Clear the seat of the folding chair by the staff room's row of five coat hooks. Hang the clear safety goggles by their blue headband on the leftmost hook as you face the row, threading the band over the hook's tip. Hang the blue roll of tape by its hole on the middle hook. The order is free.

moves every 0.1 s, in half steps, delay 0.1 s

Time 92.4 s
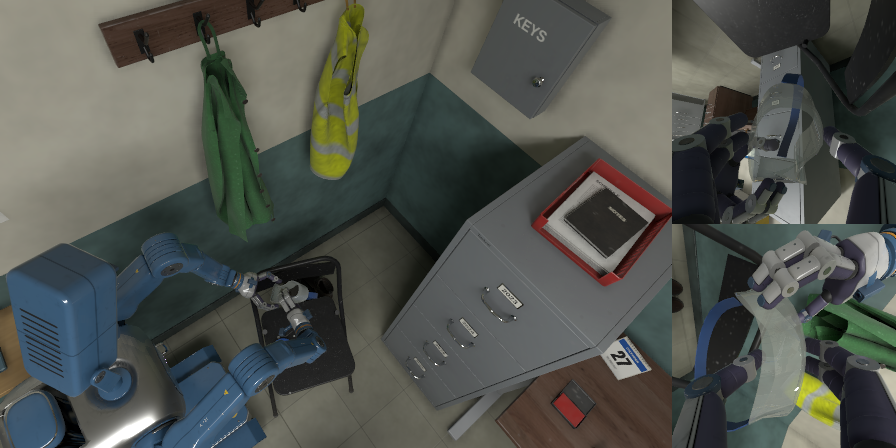C558 R489843380462533586449415510039t500471645i512527647m488527647e469758297 L477852386584554493511497599079t500550645i512454647m488454647e404744366

Lt500496500i500505500m500505500
Lt500497500i500505500m500505500
Lt500497500i500505500m500505500
Lt500496500i500505500m500501500
Lt500501500i500505500
Li500501500
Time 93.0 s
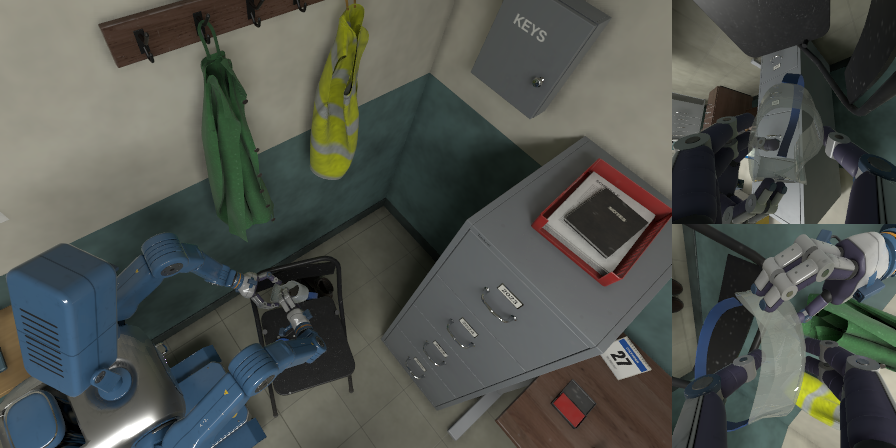C558 R489843380462533586449415510039t500471645i512527647m488527647e469758297 L477852386584554493511497599069t500546645i512461647m488458647e404744366

Lt500493500i500504500m500506500
Lt500484499i500509499m500511499
Lt500479497i500513498m500515498
Li500514498
Lt500481497i500516497m500517497
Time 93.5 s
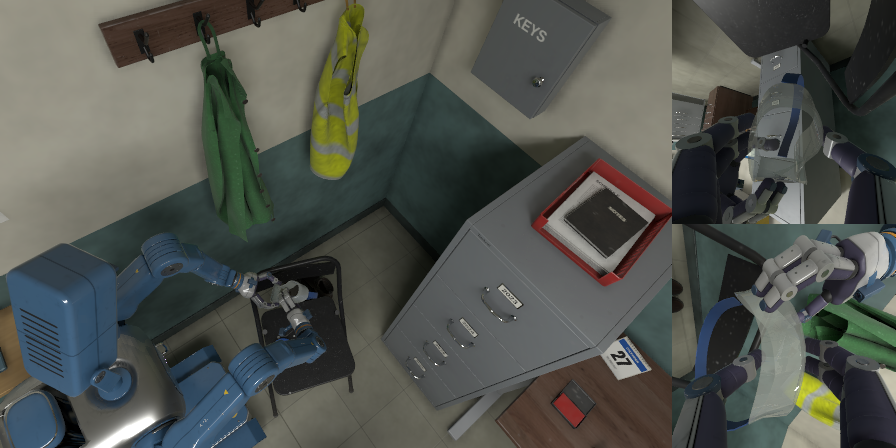C558 R489843380462533586449415510039t500471645i512527647m488527647e469758297 L477852386584554493511497599065t500543645i512462647m488459647e404744366

Lm500517498
hold
Rt500513497i500490497m500490497
R497500497t500504499i500496499m500496499
Rt500499500i500501500m500501500
Rt500497500i500503500m500503500
Rt500495500i500505500m500505500
R496496499t500483500i500518500m500517500
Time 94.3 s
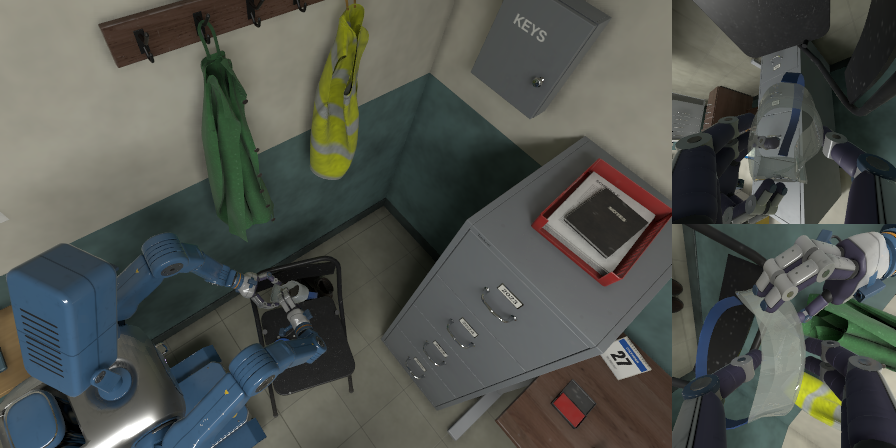C558 R489843380462533586449415510044t500468646i512529647m488529647e469758297 L477853386584554493511497599065t500543645i512462646m488460647e404744366

R497494497t500485500i500515500
R502492486t500490500m500511500
R507488473t500498500
R513482460
R518478449
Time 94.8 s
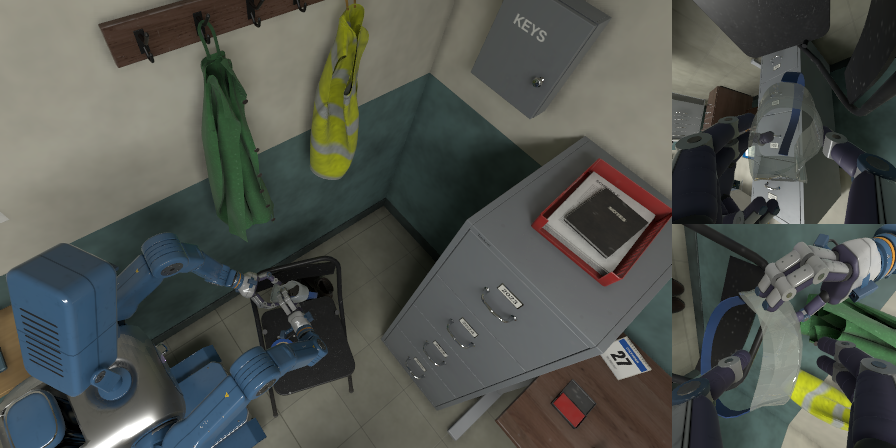C558 R491841376462533586449415510074t500454646i512545647m488545647e471756293 L477853386584554493511497599065t500543645i512462646m488460647e404744366

R522476442
R522476442
R521478446
R516482455
R507488473
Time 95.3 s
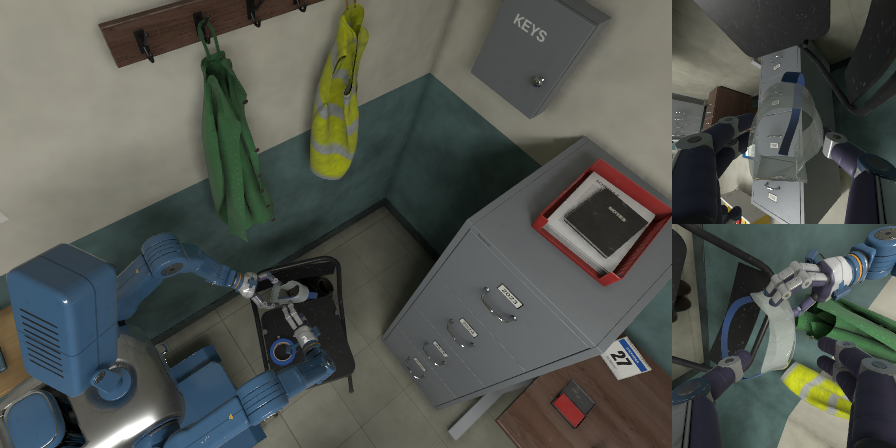C558 R497836363462533587449415510074t500454646i512545647m488545647e476751281 L477853386584554493511497599065t500543645i512462646m488460647e404744366

R501494490
hold
R498498499
L498494499501498498500
L503474505500494492500
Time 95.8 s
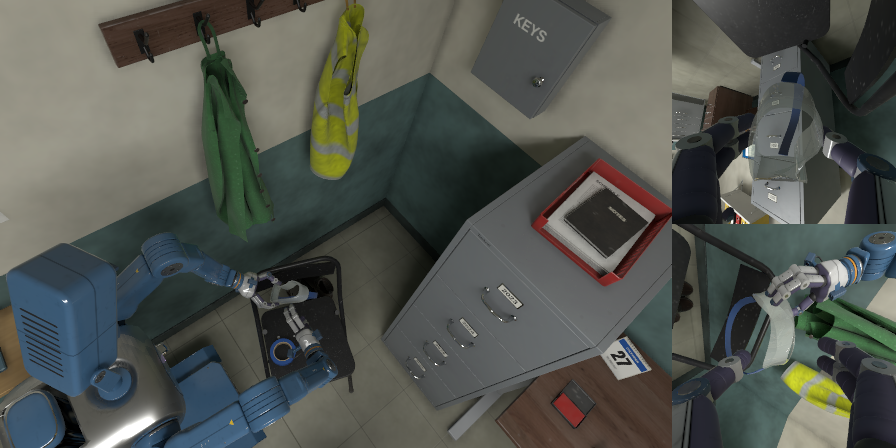C558 R498835361462533586449415510074t500454646i512545647m488545647e477751277 L477852386584554493510497599065t500543645i512462646m488460647e404744366

L509450513498490485500
L513428520498486477500
L514414526500482471500
L513406528500482469500
L511402528498482468500
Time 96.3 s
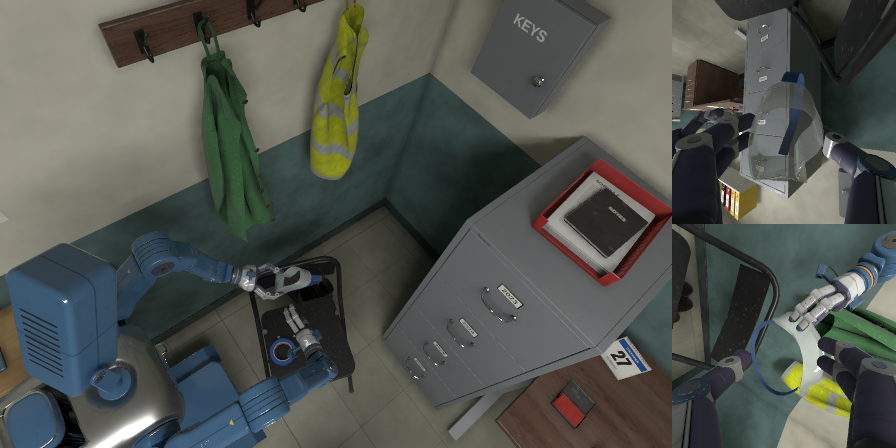C558 R498835361462533586449415510074t500454646i512545647m488545647e477751277 L481834392593536505496497600065t500543645i512462646m488460647e398738363

L509398529499482466500
L507400529503482466500
L504396530504482464500
L501398527505484466500
L499398527505486466500
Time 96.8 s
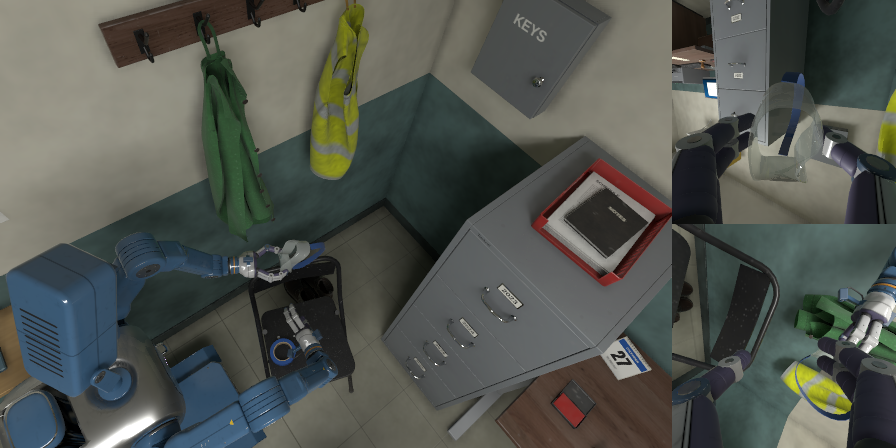C558 R498835361462533586449415510074t500454646i512545647m488545647e477751277 L483807401598507520480499598065t500543645i512462646m488460647e392732358

L497396526507486465500
L496396524507486465500
L494396521509488465500
L490394520510488463500
L488396520512488464500
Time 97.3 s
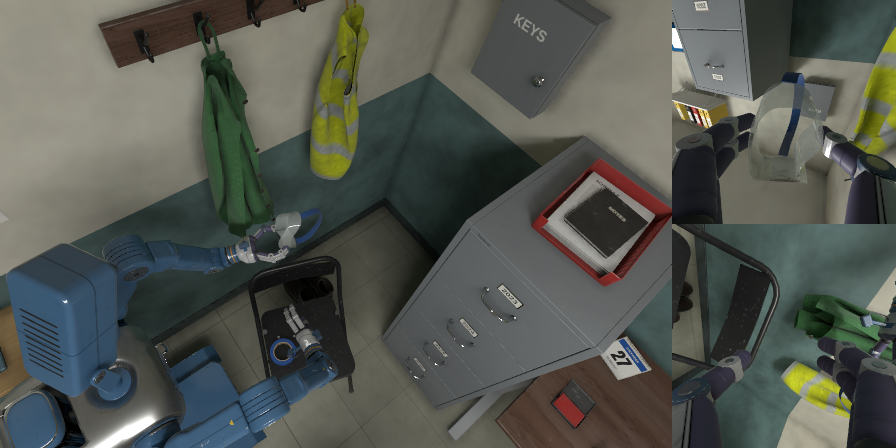C558 R498835361462533586449415510074t500454646i512545647m488545647e477751277 L482779408592475530469501595065t500543645i512462646m488460647e388729355

L487394517512488464500
L488396513511488466500
L487394511513488466500
L485396508513490466500
L483396508513490466500
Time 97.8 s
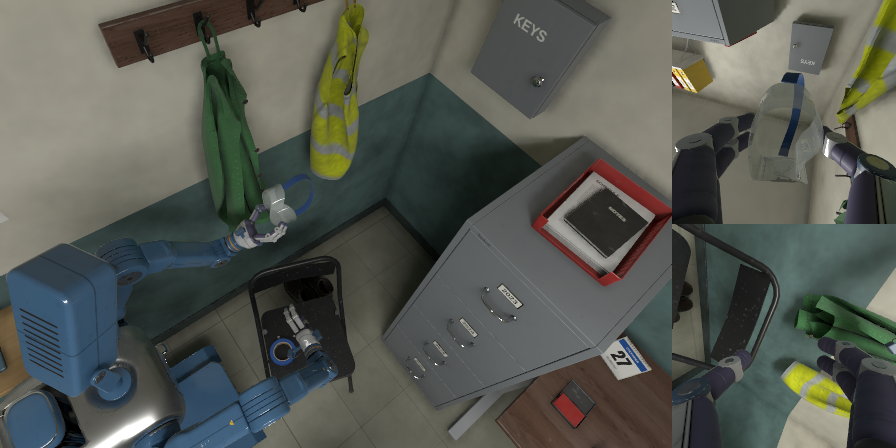C558 R498835361462533586449415510074t500454646i512545647m488545647e477751277 L479751413576445534460501592065t500543645i512462646m488460647e386727351

L481396507514488464500
L481396503513488466500
L479396501513488466500
L476394498513488466500
L473398499512488464500
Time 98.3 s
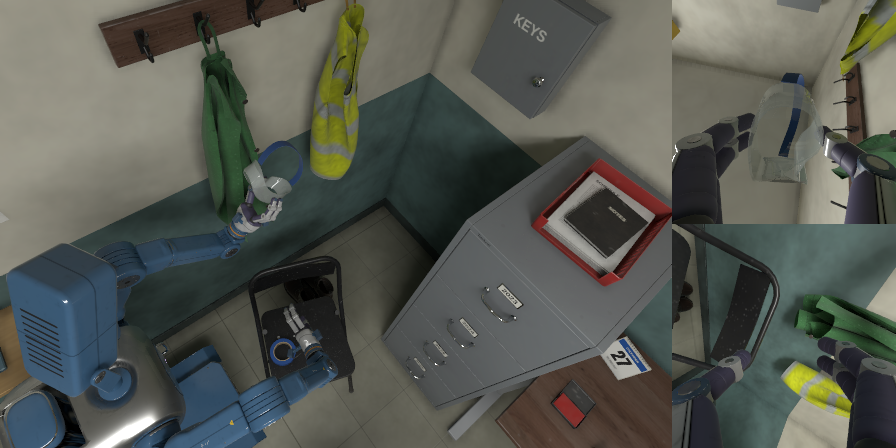C558 R498835361462533586449415510074t500454646i512545647m488545647e477751277 L474724414552421533451504587065t500543645i512462646m488460647e386727348

L473398499509488465500
L470396496509488465500
L467396493509488465500
L462398494507488465500
L458398493504488464500
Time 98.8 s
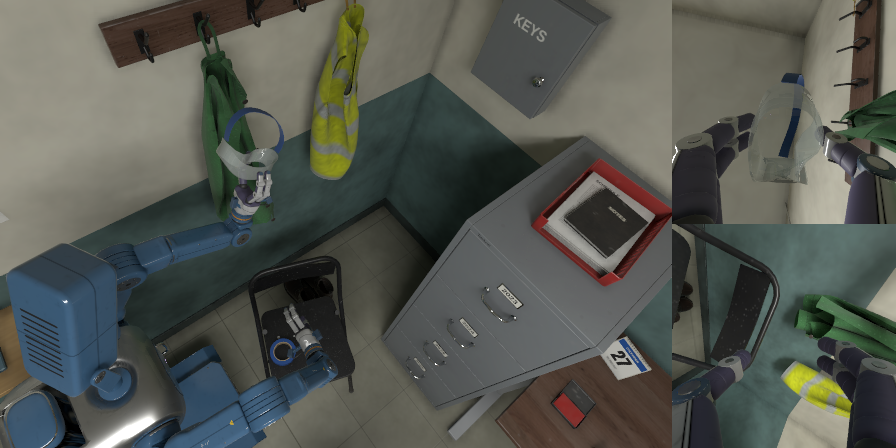C558 R498835361462533586449415510074t500454646i512545647m488545647e477751277 L466697414521407530445514582065t500543645i512462646m488460647e387727348

L454400494502490463500
L453402491499492465500
L448404494497492466500
L440404492495494465500
L436410493493494465500
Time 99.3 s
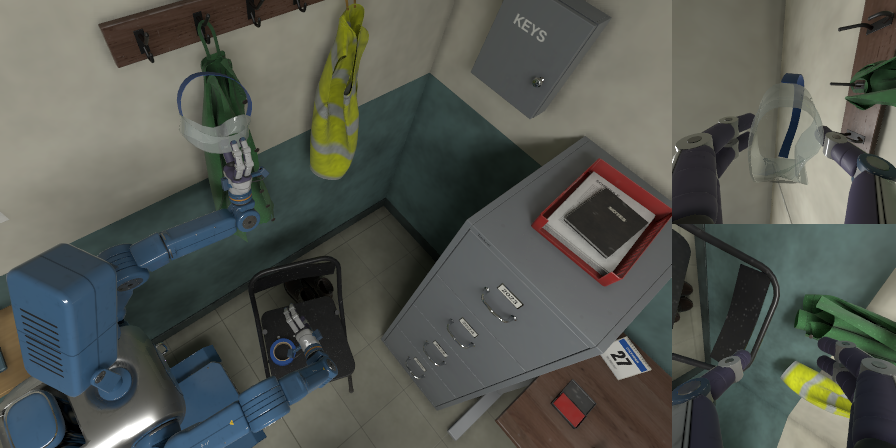C558 R498835361462533586449415510074t500454646i512545647m488545647e477751277 L452672414488406532446533577065t500543645i512462646m488460647e387727348

L436416493490498466500
L435424495490500468500
L441436495490502475500
L450450495493502481500
L470474496496502491500
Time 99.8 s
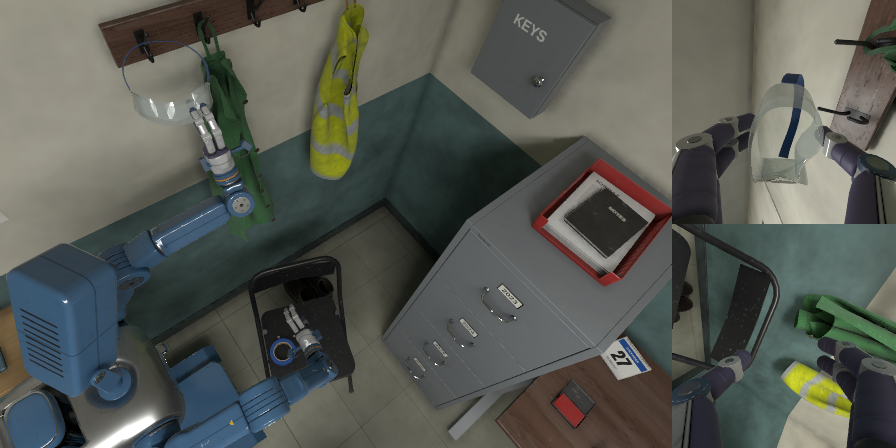C558 R498835361462533586449415510074t500454646i512545647m488545647e477751277 L437653413464415540457552573065t500543645i512462646m488460647e388728349

L486492496
hold
L495502497500500500500
L492500498
L483500510499502502500
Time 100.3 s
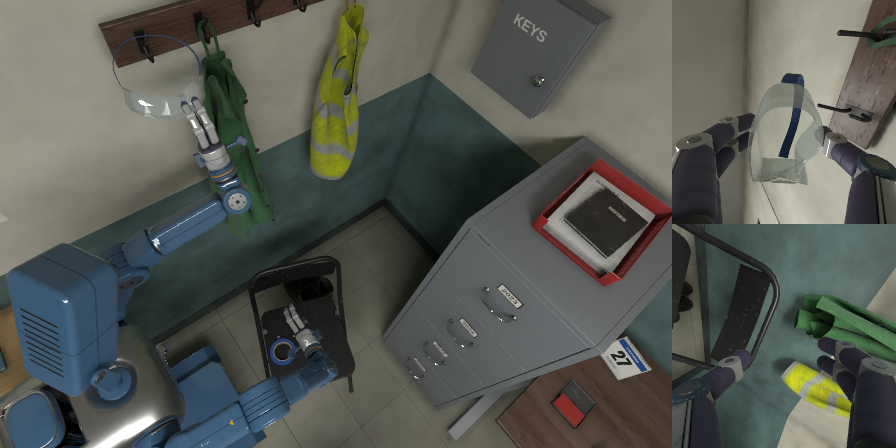C558 R498835361462533586449415510074t500454646i512545647m488545647e477751277 L436652414463416540458554573065t500543645i512462646m488460647e388728349

L472502526499504502500
L465502536499506502500
L465504538499506502500
L468512535499504502500
L469518531499504502500
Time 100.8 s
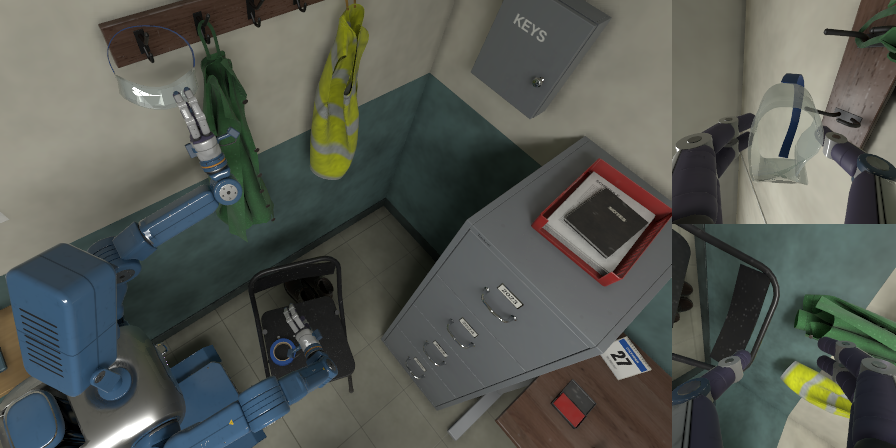C558 R498835361462533586449415510074t500454646i512545647m488545647e477751277 L430654423466416542460553574065t500543645i512462646m488460647e381725352

L472526528
L473530524
L478530521
L481528516
L487524509
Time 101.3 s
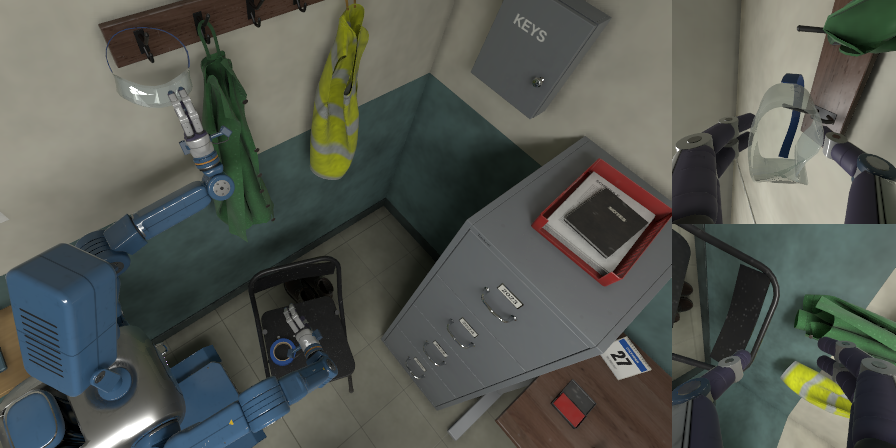C558 R498835361462533586449415510074t500454646i512545647m488545647e477751277 L424661430467416543460553575065t500543645i512462646m488460647e375723354

L491520502
L492518498
L492516498
L494510498
hold
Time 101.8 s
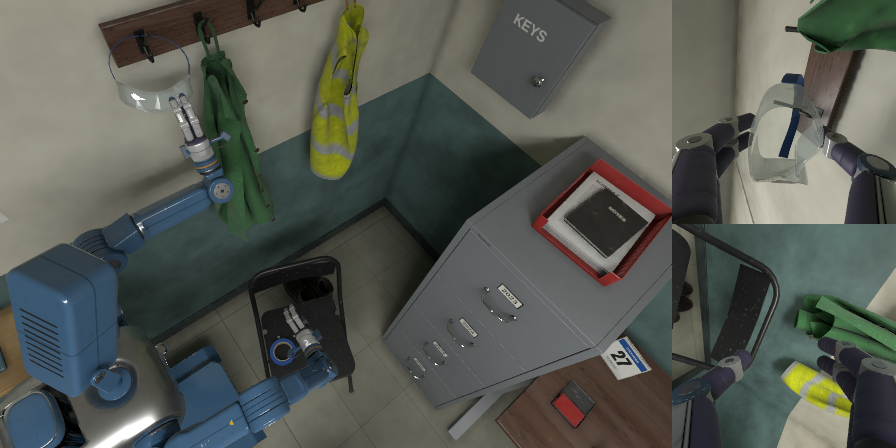C558 R498835361462533586449415510074t500454646i512545647m488545647e477751277 L424666431467416543460553575065t500543645i512462646m488460647e374723355

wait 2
Lt500491499i500508499m500508499
L497502497t500499500i500500501m500500501
Lt500502500i500498500m500498500
L495500497t500504500i500496500m500496500
L495496497t500510500i500487500m500490500
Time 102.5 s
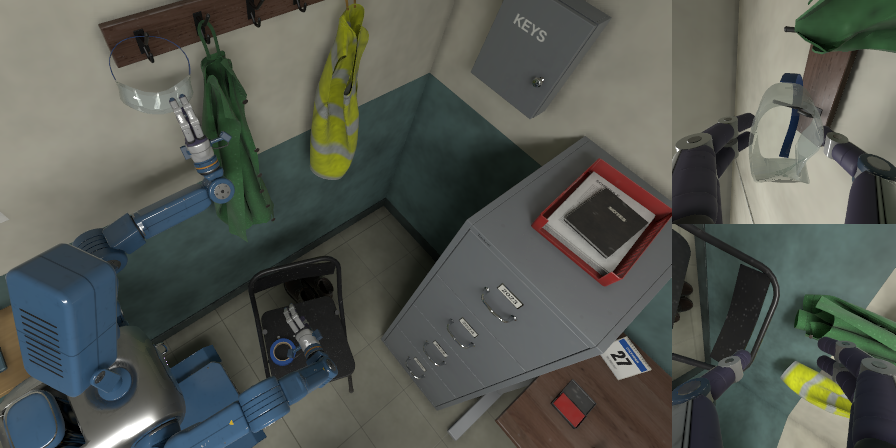C558 R498835361462533586449415510074t500454646i512545647m488545647e477751277 L424667431467416542460553575068t500545645i512461647m488459647e374723355

L495498495t500515500i500483500m500486500
L501510490t500514500i500487500
L507524483t500509499
L513540475t500502500
L517550469t500498500
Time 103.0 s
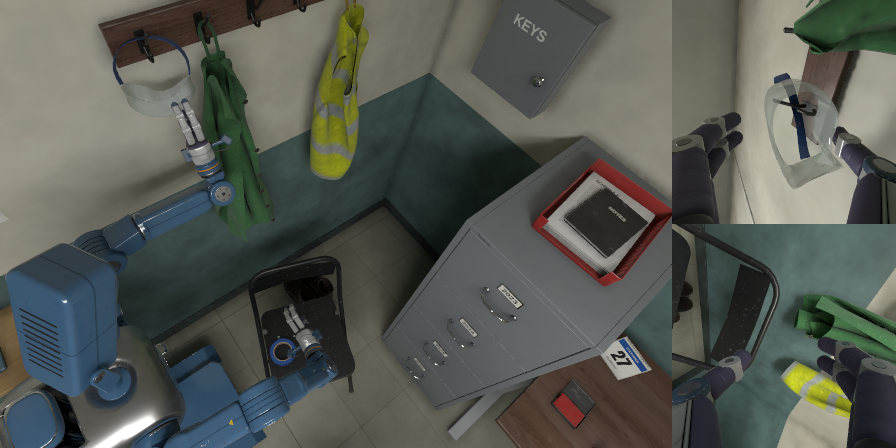C558 R498835361462533586449415510074t500454646i512545647m488545647e477751277 L425670429467416543460553575100t500562645i512444647m488445647e375723352

L520558466t500497501
L521558468t500496500
L520556470
L516546473
L507526481
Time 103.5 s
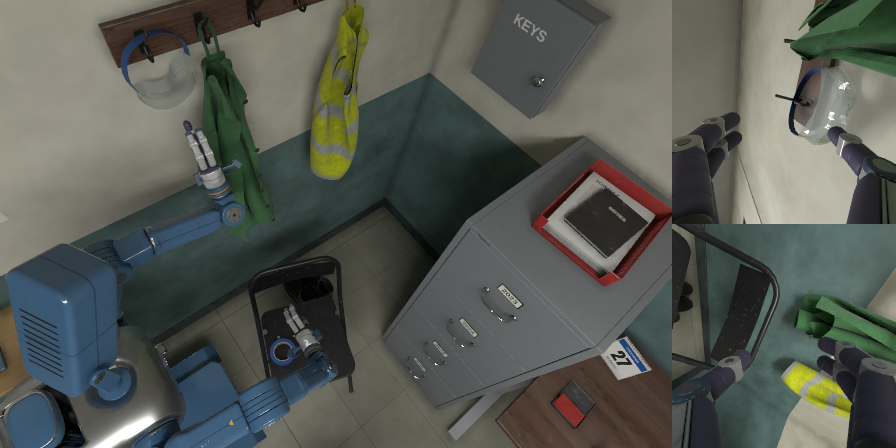C558 R498835361462533586449415510074t500454646i512545647m488545647e477751277 L431685422468416543460553575096t500557645i512444647m488444647e381724346

hold
hold
L496498499
hold
hold
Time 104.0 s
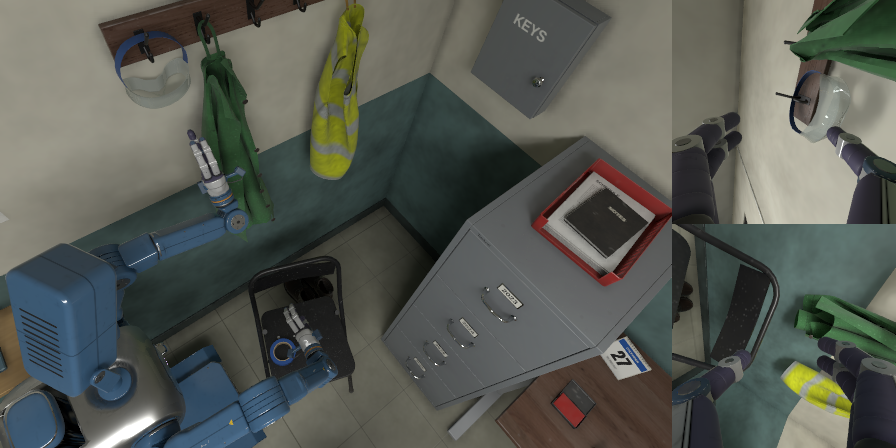C558 R498835361462533586449415510074t500454646i512545647m488545647e477751277 L432688420467416543460553575095t500557645i512444647m488444647e382724346

hold
hold
hold
hold
hold
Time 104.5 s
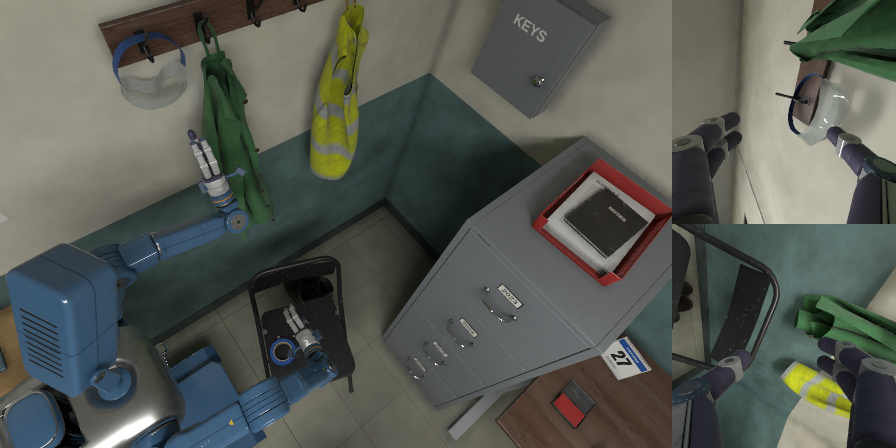C558 R498835361462533586449415510074t500454646i512545647m488545647e477751277 L432688420467416543460553575095t500557645i512444647m488444647e382724346

hold
hold
hold
hold
hold
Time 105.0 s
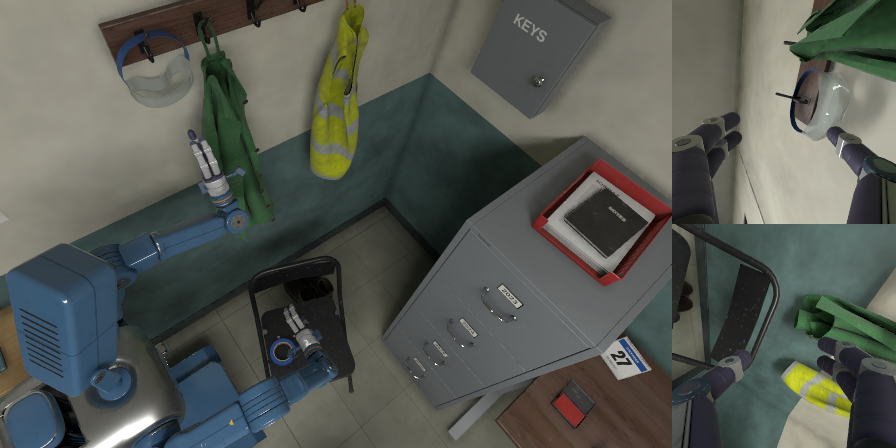C558 R498835361462533586449415510074t500454646i512545647m488545647e477751277 L432688420467416543460553575095t500557645i512444647m488444647e382724346

hold
hold
hold
hold
hold
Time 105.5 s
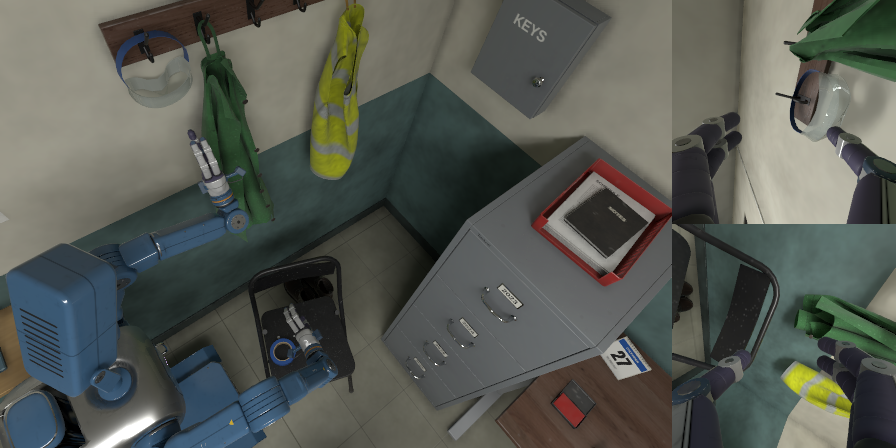C558 R498835361462533586449415510074t500454646i512545647m488545647e477751277 L432688420467416543460553575095t500557645i512444647m488444647e382724346

hold
hold
hold
hold
hold
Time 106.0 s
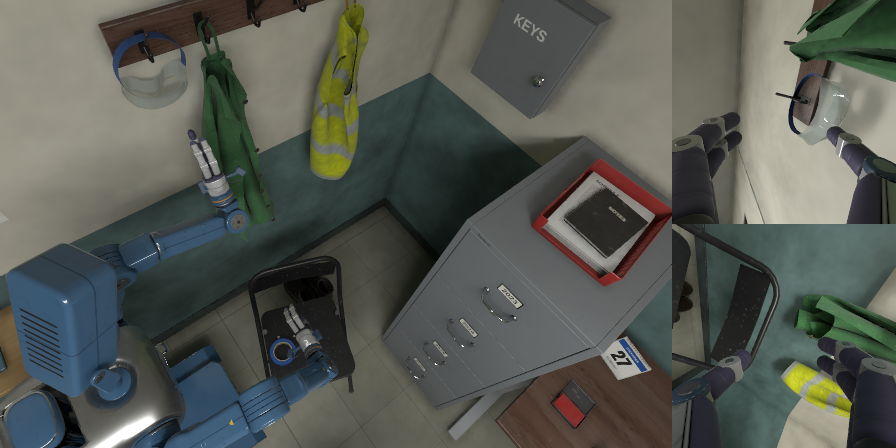C558 R498835361462533586449415510074t500454646i512545647m488545647e477751277 L432687420467416543460553575095t500557645i512444647m488444647e382724346

hold
hold
hold
hold
hold
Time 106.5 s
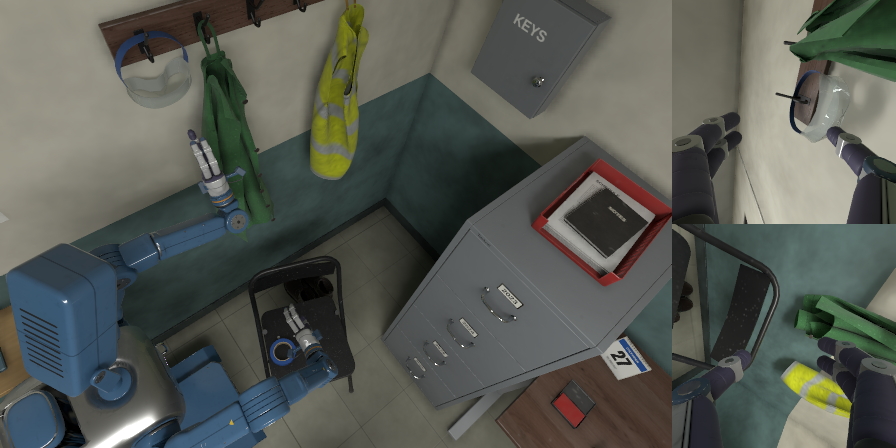C558 R498835361462533586449415510074t500454646i512545647m488545647e477751277 L432687420467416543460553575095t500557645i512444647m488444647e382724346

hold
L504504486505506503500t500493500i500507499m500507499
L512512478511514507500t500489500i500511499m500511499
L520520472516522510500t500490500i500511500m500511500
L527526470517528513500t500493500i500513500m500513500
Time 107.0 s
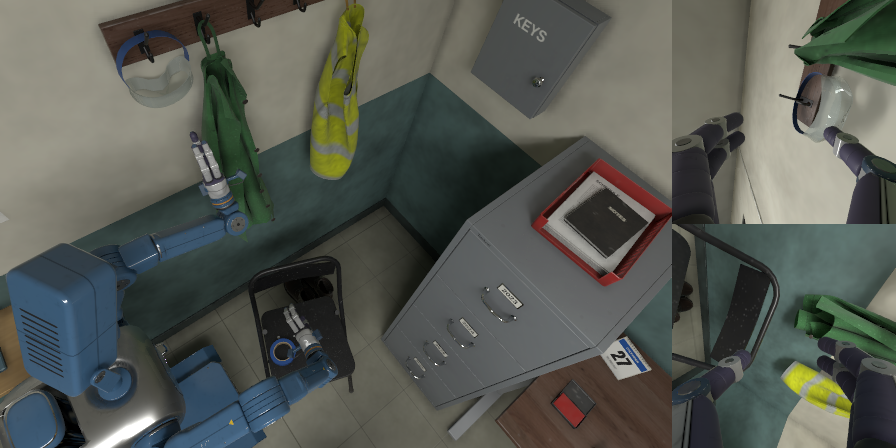C558 R498835361462533586449415510074t500454646i512545647m488545647e477751277 L433689419471413541462550578084t500551645i512450646m488450646e381724344

L530534473514532516500t500495500i500513500m500512500
L533542476510532517500t500495500i500512500m500512500
L536550481507532519500t500494500i500511500m500511500
L537554485505534520500t500489500i500505500m500505500
L536558489501534521500t500488500i500504500m500504500
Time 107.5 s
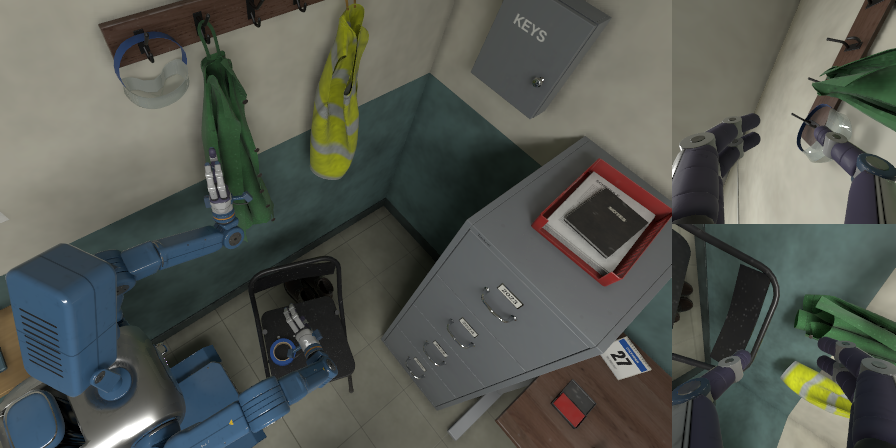C558 R498835361462533586449415510074t500454646i512545647m488545647e477751277 L444700412498406535482535592054t500540645i512469647m488469647e382724342

L535562493497532520500t500498500i500503500
L535566495492530521500t500494499i500508499m500508499
L536570495490530520500t500497500i500502500m500502500
L534574497488530522500t500490498i500505499m500505499
L534576499488530522500t500499500i500497500m500498500
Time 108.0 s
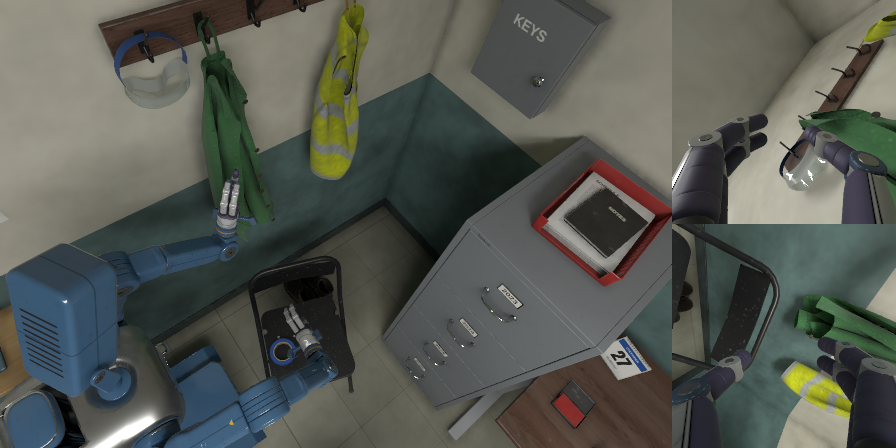C558 R498835361462533586449415510074t500454646i512545647m488545647e477751277 L455718411525411537502539592038t500530645i512475646m488474646e385726342

L531580500484528521500t500501501
L531582500482526520500i500497501m500497501
L530582498480526521500
L528584497480526521500
L523588498478524521500
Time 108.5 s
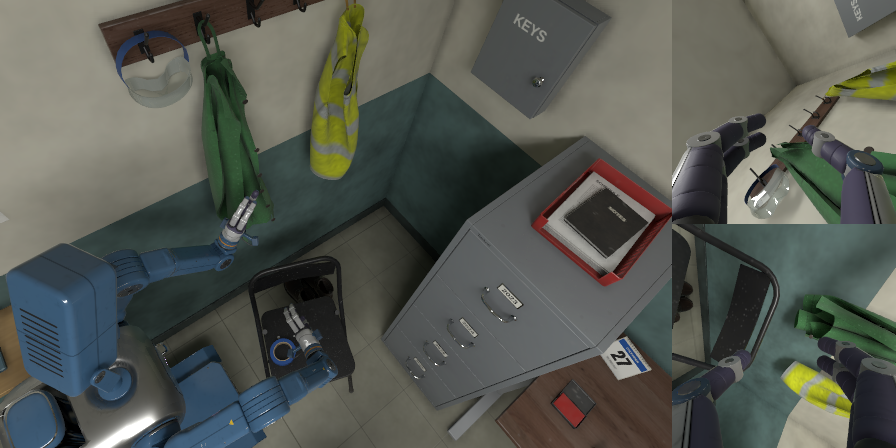C558 R498835361462533586449415510074t500454646i512545647m488545647e477751277 L464741412551424541515554582040t500529646i512472647m488472647e389728345

L521588497476522520500
L522590496474522520500
L521592493474522520500
L517592492474520520500
L515594492472518519500
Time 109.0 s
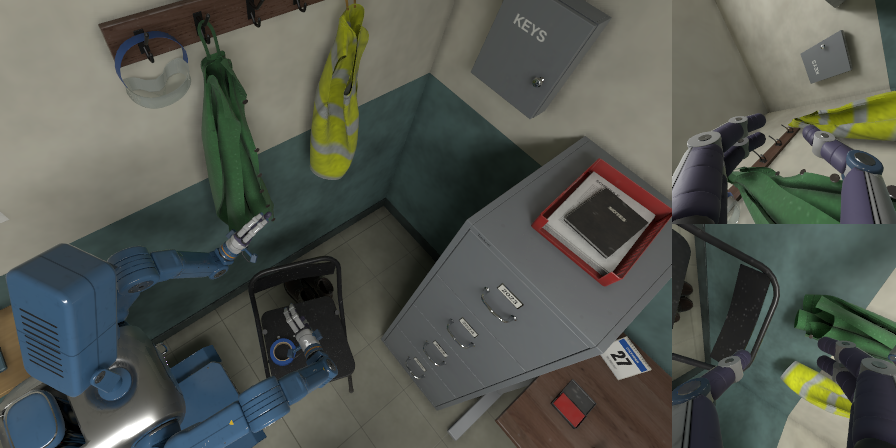C558 R498835361462533586449415510074t500454646i512545647m488545647e477751277 L471766412571445543518574565040t500529646i512472647m488472647e394732350

L513592491472518519500
L511594489472518519500
L508594486470516519500
L505594483468514518500
L503594480470514519500
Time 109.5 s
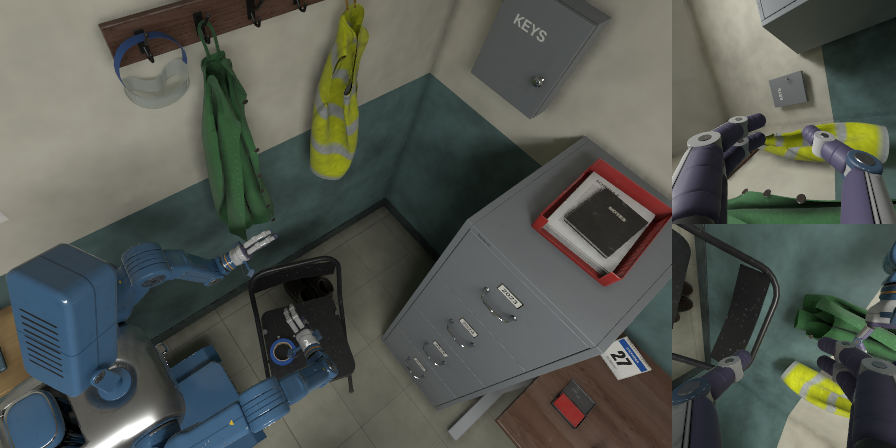C558 R498835361462533586449415510074t500454646i512545647m488545647e477751277 L474792410585470542512591540040t500529646i512472647m488472647e400736354

L504596478470514519500
L500594477468514518500
L498596477468512520500
L495594474468512520500
L495594472468512520500
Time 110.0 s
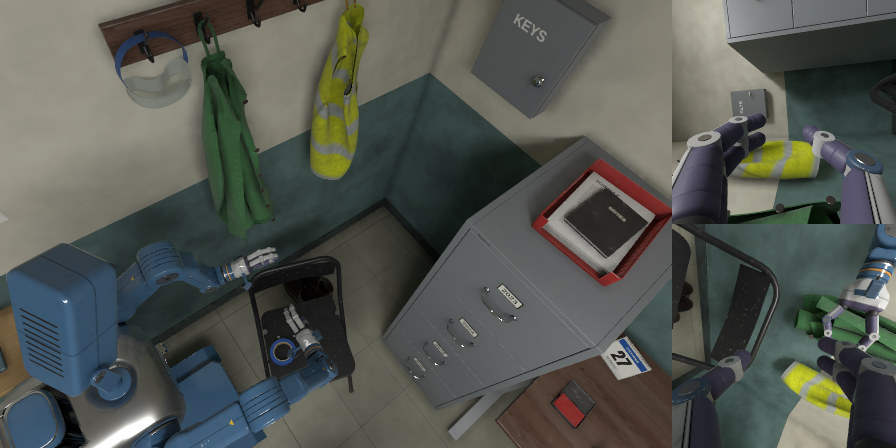C558 R498835361462533586449415510074t500454646i512545647m488545647e477751277 L475818404593496537499599513040t500529646i512472647m488472647e405743360

L492594469466510520500
L490594466466510518500
L489592464468510518500
L489588464468508520500
L487588463468508520500
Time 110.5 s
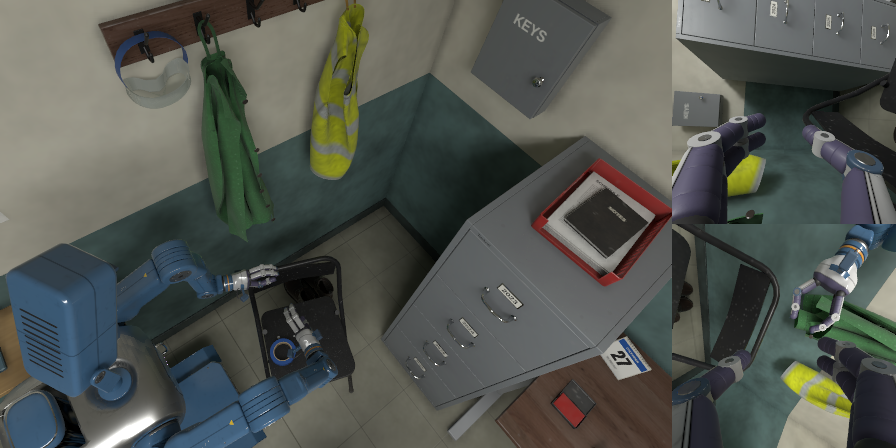C558 R498835361462533586449415510074t500454646i512545647m488545647e477751277 L474841397594519527484598486040t500529646i512472647m488472647e410750365

L484588460468508520500
L482588458468506520500
L482586458468506520500
L483586454468506520500
L481586454468506520500
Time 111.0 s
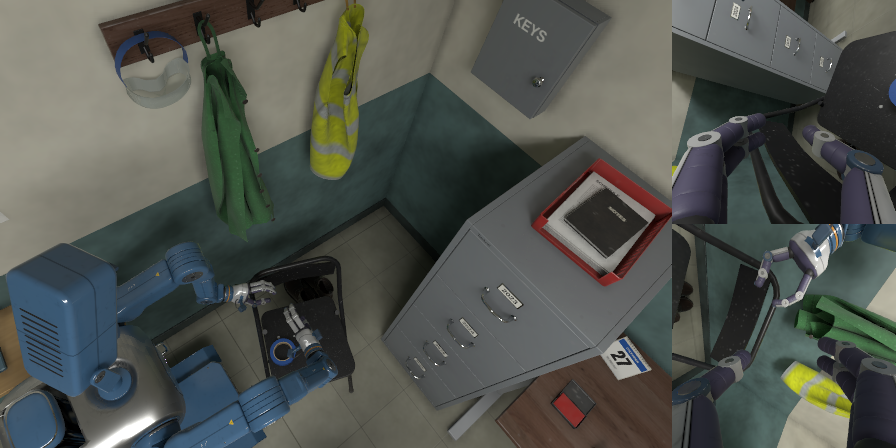C558 R498835361462533586449415510074t500454646i512545647m488545647e477751277 L469868386589544510464583458040t500529646i512472647m488472647e416762369

L480584453468506520500
L480586451467506522500
L480584451467504522500
L481584449468504520500
L481582447470506521500
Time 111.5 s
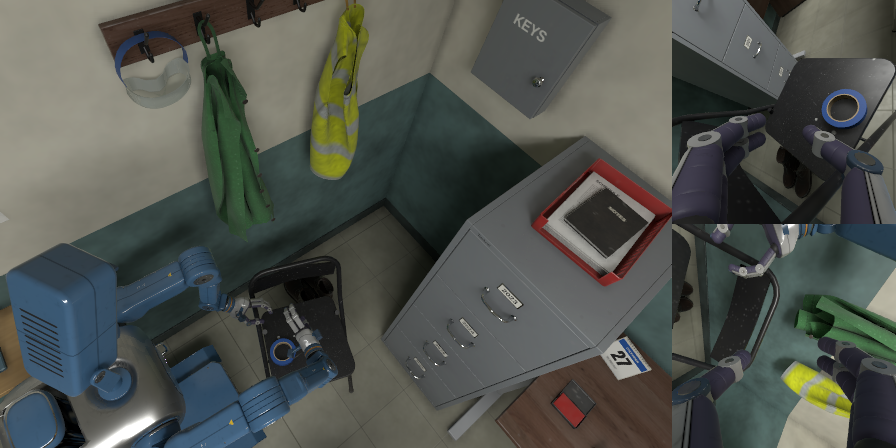C558 R498835361462533586449415510074t500454646i512545647m488545647e477751277 L465891373579560491448559438040t500529646i512472647m488472647e421777373

L483582448469506523500
L485582446471504523500
L489578447473504522500
L494566455476504518500
L495554464481502516500
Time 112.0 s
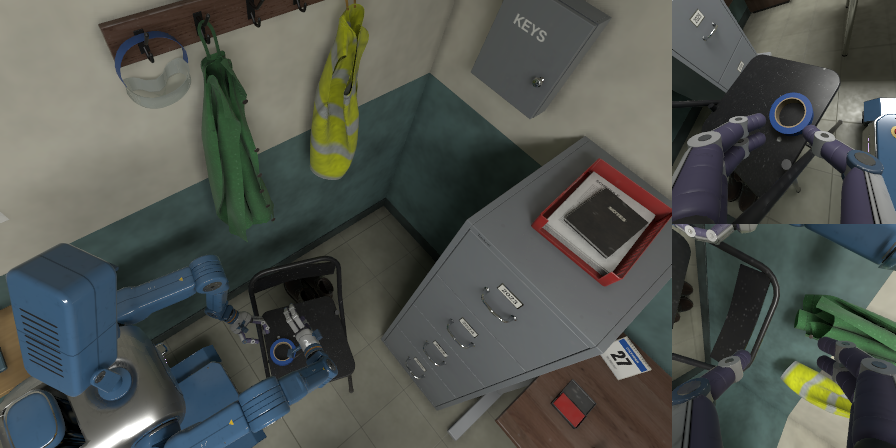C558 R498835361462533586449415510074t500454646i512545647m488545647e477751277 L461913360566570471437531429040t500529646i512472647m488472647e424792373

L496530476489502510500
hold
hold
hold
hold
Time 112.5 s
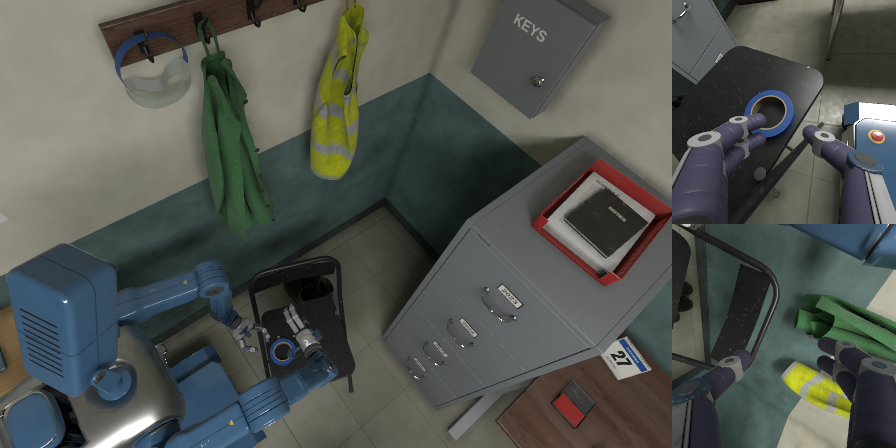C558 R498835361462533586449415510074t500454646i512545647m488545647e477751277 L461919356561571466434522428040t500529646i512472647m488472647e425796373

hold
hold
L499496496
hold
L499498496
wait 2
L508516488
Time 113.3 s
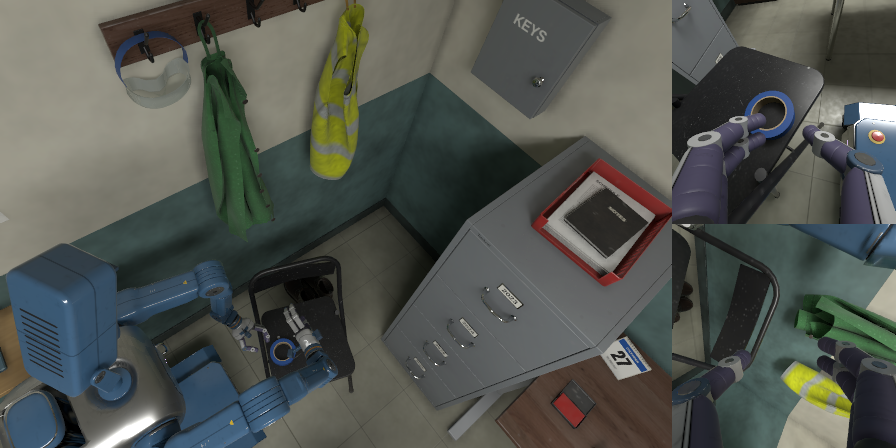C558 R498835361462533586449415510074t500454646i512545647m488545647e477751277 L461919356561571466434522428040t500529646i512472647m488472647e425796372

L518538480499500498500
L525552476
L527556478
L527554478500498500500
L524550480
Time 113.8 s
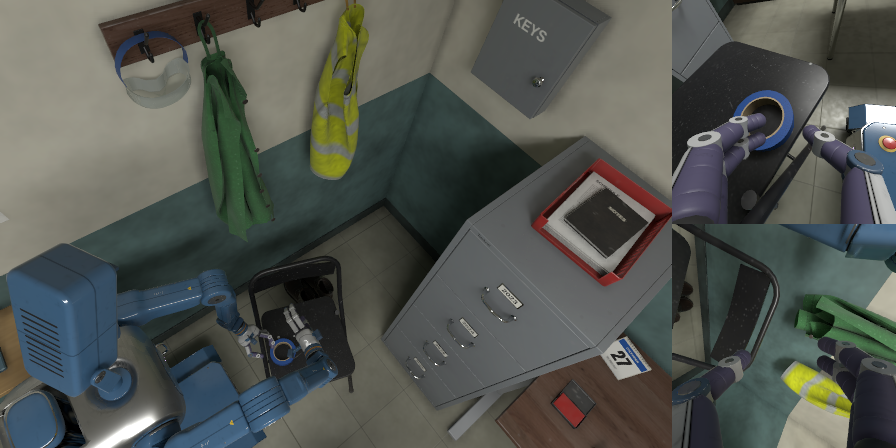C558 R498835361462533586449415510074t500454646i512545647m488545647e477751277 L468932351562570465435522428040t500529646i512472647m488472647e426809369

L520544480
L516534486
L511526489
L507518489
L506514491
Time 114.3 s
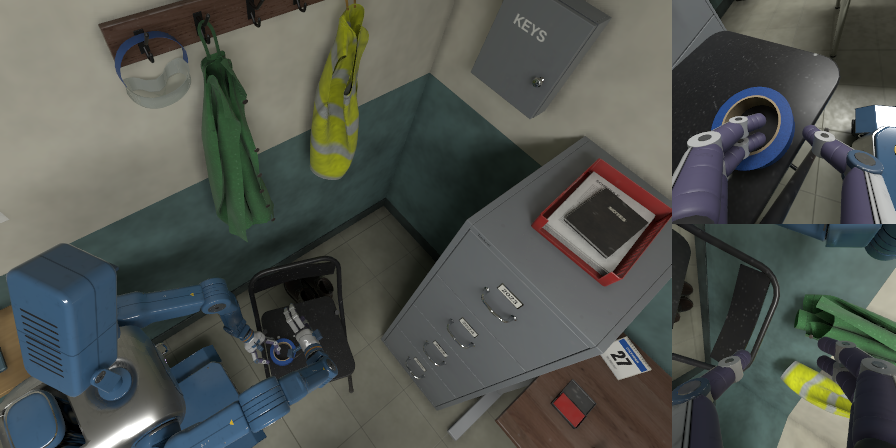C558 R498835361462533586449415510074t500454646i512545647m488545647e477751277 L473941348562571466435522427040t500529646i512472647m488472647e424819367

L506512491
L504508493
hold
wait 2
Lt500494500i500506500m500505500
hold
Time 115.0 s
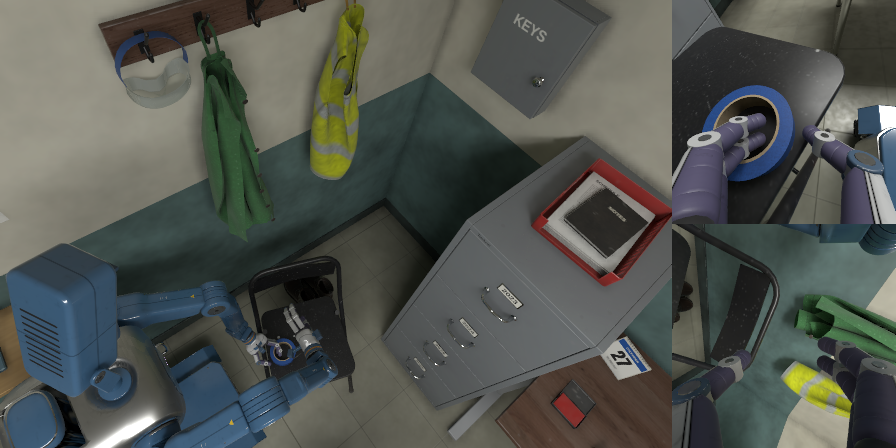C558 R498835361462533586449415510074t500454646i512545647m488545647e477751277 L474944348562571466435522427040t500529646i512472647m488472647e424821366

Lt500494500i500506500m500505500
Lt500494500i500506500m500506500
Lt500494500i500506500m500505500
Lt500494500i500506500m500506500
Lt500494500i500506500m500506500
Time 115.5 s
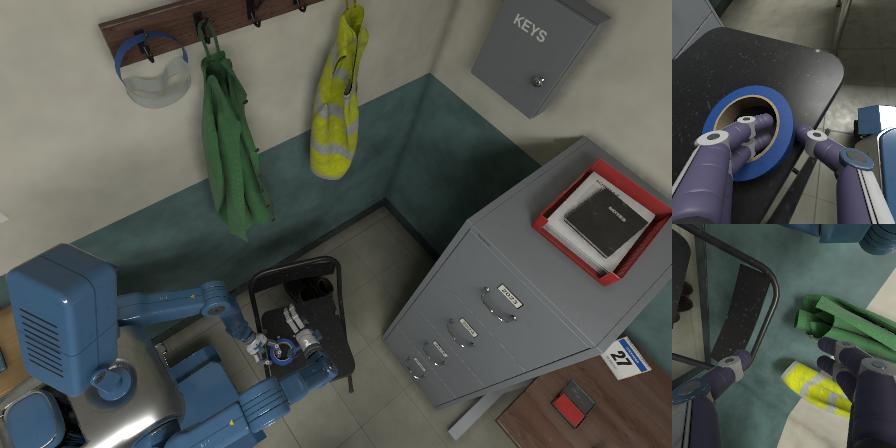C558 R498835361462533586449415510074t500454646i512545647m488545647e477751277 L474944348562571466435522427021t500519646i512482647m488480647e424821366

Lt500494500i500506500m500506500
Lt500497500i500506500m500506500
Lt500495498i500504498m500504498
Lt500486493i500510495m500510495
Lt500478489i500516493m500516493
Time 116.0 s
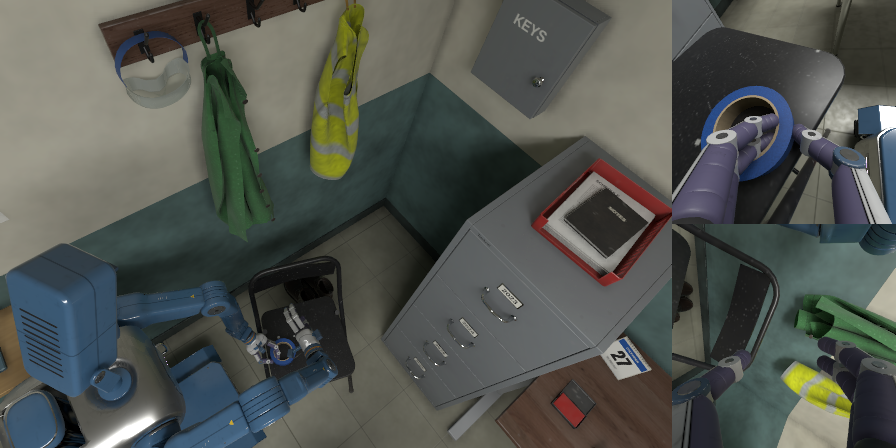C558 R498835361462533586449415510074t500454646i512545647m488545647e477751277 L474944348562571466435522427013t500516646i512487647m488485647e424821366

Lt500476488i500518492m500517493
Lm500517493
hold
hold
L497498497
hold
hold
L495500495
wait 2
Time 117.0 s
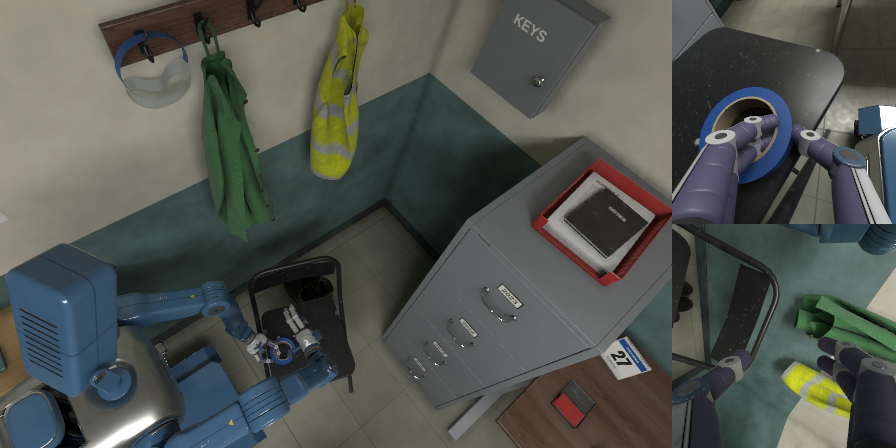C558 R497835361462533586449415510074t500454646i512545647m488545647e477751277 L474944348563570466435523427010t500513645i512487646m488486646e424822366

L497500495
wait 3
R499496498 L495498495
R499490498e513518520 L495492495e491512504
R499480498e513508520 L497480495e491500504
R497470497e513500520 L499468496e493490504
R497460497e511492520 L497458495e493480504
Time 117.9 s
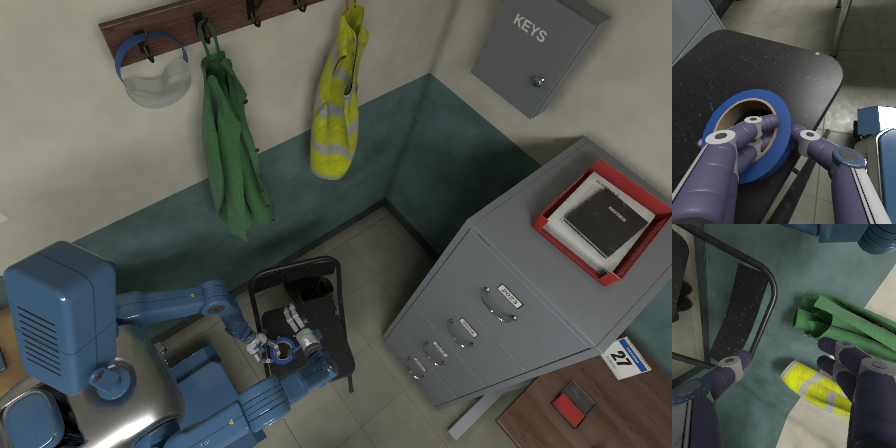C558 R498832361462533586449415510074t500454646i512545647m488545647e477747277 L474941348562570466435522427009t500513645i512488646m488486646e424818366

R499450498e511484520 L495450495e495470505
R499444498e510480517 L497442497e497462505
R497446497e510480517 L497442495e497464505
R497452497e513484520 L497448495e495470505
R497458497e515488523 L495456495e492478506
